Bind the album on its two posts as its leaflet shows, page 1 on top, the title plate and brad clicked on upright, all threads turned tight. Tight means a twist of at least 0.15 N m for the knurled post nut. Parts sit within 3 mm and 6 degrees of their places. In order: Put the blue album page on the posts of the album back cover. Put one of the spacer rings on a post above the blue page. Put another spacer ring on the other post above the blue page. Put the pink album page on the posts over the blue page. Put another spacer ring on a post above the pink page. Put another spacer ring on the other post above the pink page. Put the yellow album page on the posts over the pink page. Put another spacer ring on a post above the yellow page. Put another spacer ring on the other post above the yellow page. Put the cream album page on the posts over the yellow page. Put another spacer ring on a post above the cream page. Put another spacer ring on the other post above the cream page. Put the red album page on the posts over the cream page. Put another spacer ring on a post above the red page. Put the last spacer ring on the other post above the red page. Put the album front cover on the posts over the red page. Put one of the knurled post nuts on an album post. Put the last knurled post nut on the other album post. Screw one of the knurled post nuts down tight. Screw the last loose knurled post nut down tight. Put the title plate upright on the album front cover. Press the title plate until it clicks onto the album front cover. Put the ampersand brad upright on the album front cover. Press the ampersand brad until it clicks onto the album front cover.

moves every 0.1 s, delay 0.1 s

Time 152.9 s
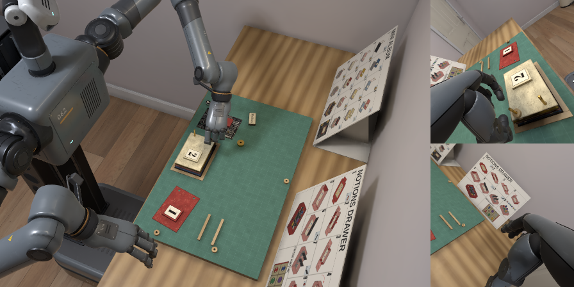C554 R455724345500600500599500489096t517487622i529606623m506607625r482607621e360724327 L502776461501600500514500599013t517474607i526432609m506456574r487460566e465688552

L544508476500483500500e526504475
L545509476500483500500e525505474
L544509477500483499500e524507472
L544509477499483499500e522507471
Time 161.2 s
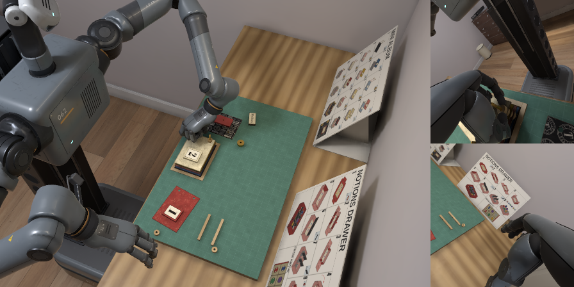C554 R455724345500600500599500489096t517487622i529606623m506607625r482607621e360724327 L485786468499600496587503548005t516470608i525442609m506456568r487458560e472697548

Lt501498499i500501499
Lt501500500i500501500
Lt500501500i500499500
Lt500502500i500498500
Lt499503500i500497500
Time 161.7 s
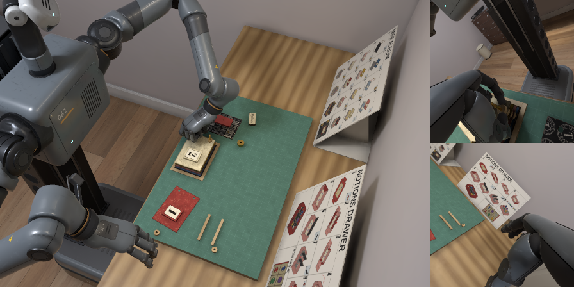C554 R455724345500600500599500489096t517487622i529606623m506607625r482607621e360724327 L485786468499600496587503548005t517470607i525442609m506456568r487458560e472697548

Lt500503500i500497500
Lt500505500i501492500m500500503r500501502
Lt501503500i501491500m500501505r500501504
Lt501501500i501492500m500500505r500501505
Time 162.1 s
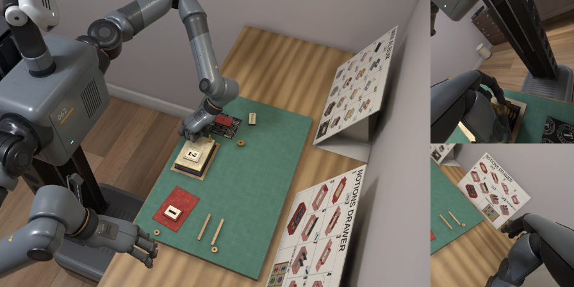C554 R455724345500600500599500489096t517487622i529606623m506607625r482607621e360724327 L485786469499600496587503548010t516474607i525439609m506456568r487458560e472697548

Lt501498500
L500494500m500500502r500500502
L500484499r500500501
L499476495500499500500t500508500i501494500r500500501
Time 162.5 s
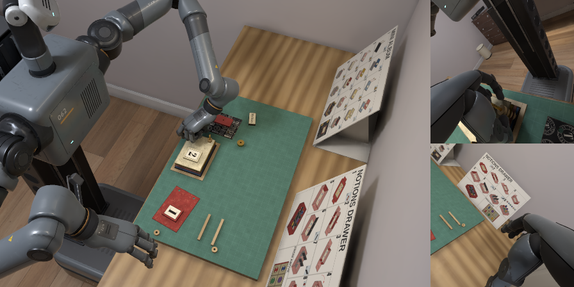C554 R455724345500600500599500489096t517487622i529606623m506607625r482607621e360724327 L484785468499600496587503548015t517475607i526430609m506456574r487460566e472697548

L498472487500496500500t500513503i501490503
L495480475500492500500t500512504i501491504
L493495462500488500500t500507503
L491506454501487500500
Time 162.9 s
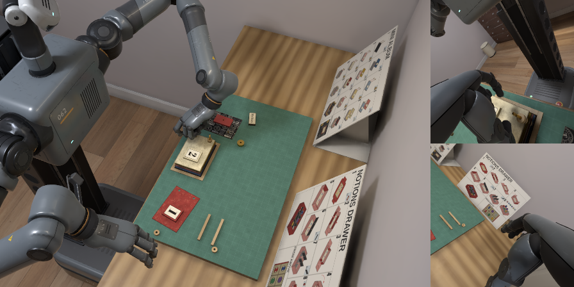C554 R455724345500600500599500489096t517487622i529606623m506607625r482607621e360724327 L483775463499600496584502554030t517485610i527421611m506456574r487460567e471694548

L491509451501486500500e521506476
L491509451500486500500
L490508451500486499500
L490508452500485499500
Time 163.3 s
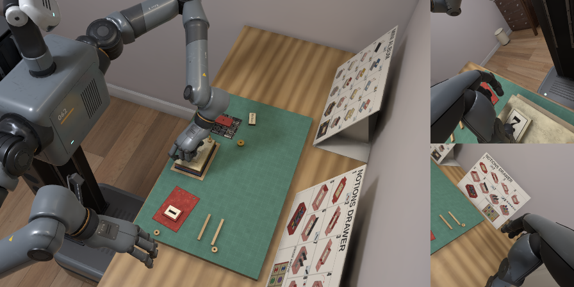C554 R455724344500600500599500489096t517487622i529606623m506607625r482607621e360724327 L479778442499600498571502570034t517488611i527419613m506456574r487460567e481697538

L490508452499485500500e517506468
L491509451499486500500e516504464
L490509451500486499500
L490508453500486499500
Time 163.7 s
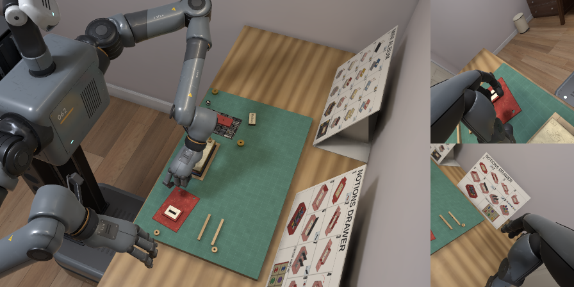C554 R455724345500600500599500489096t517487622i529606623m506607625r482607621e360724327 L475782421500600499554501584034t517488611i527419613m506456574r487460567e489700523

L491507456500487500500
L493510465500490500500
L496515478499493499500
L498514489499495499500
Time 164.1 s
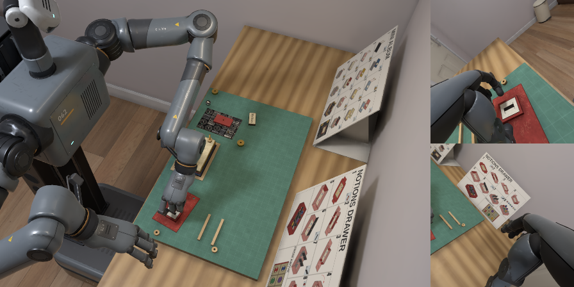C554 R455724344500600500599500489096t517487622i529606623m506607625r482607621e360724327 L471785402500600501538499593034t517488611i527419613m506456574r487460567e493704506

L500507497
L500502500
hold
hold
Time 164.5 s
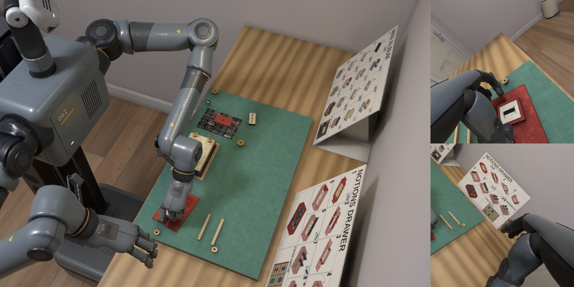C554 R455724345500600500599500489096t517487622i529606623m506607625r482607621e360724327 L471789399500600500533500594034t517488611i527419613m506456574r487460567e493708504

L500505501500501500500
L500510502
L500511502
L500509501t500498497i500502497
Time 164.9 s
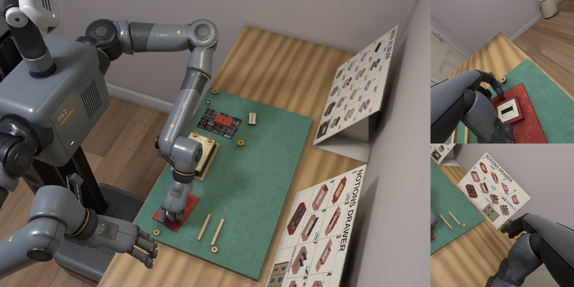C554 R455724344500600500599500489096t517487622i529606623m506607625r482607621e360724327 L471791399500600500534500594034t517488611i527419613m506456574r487460567e493709504

L500506500t500497500i500503500
L500503500t500498498i500502498
L499502500t500499500i500501500
L500503501t500497499i500503499m500500499r500500499
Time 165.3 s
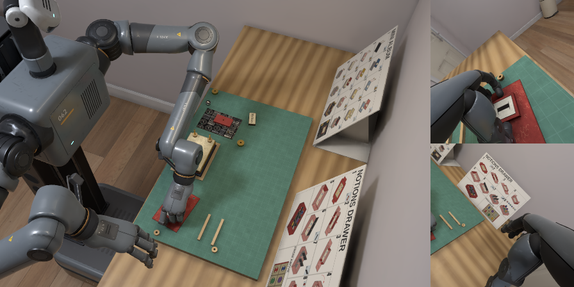C554 R455724345500600500599500489096t517487622i529606623m506607625r482607621e360724327 L471794400500600500534500594030t517486610i527422611m506456574r487460567e493711504

Lt500494499i500506499m500500497r500500497
L500503501t500492499i499507498
Lt500492498i499507497m500500497r500500497
Lt501492497i500507497m500500497r500500497
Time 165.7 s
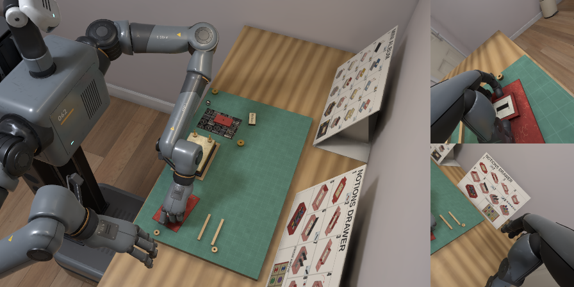C554 R455724345500600500599500489096t517487622i529606623m506607625r482607621e360724327 L471794400500600500534500594024t517482609i526426609m506456572r487460564e493711504

Lt501492498m500500497r500500497
Lm500500497r500500497
Lm500500497r500500497
hold
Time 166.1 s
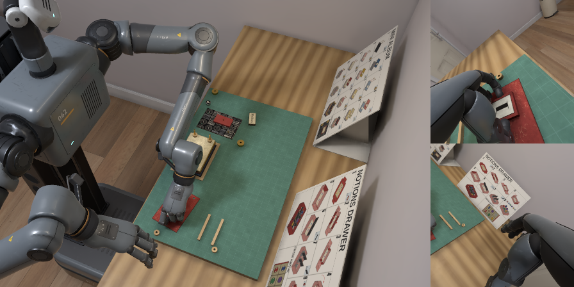C554 R455724345500600500599500489096t517487622i529606623m506607625r482607621e360724327 L471794400500600500534500594023t517481607i526426608m506456568r487460561e493712504

L500499500m500500497r500499498
L500490501
L502479503
L507474514500498500500i499507498m500499498r500499499
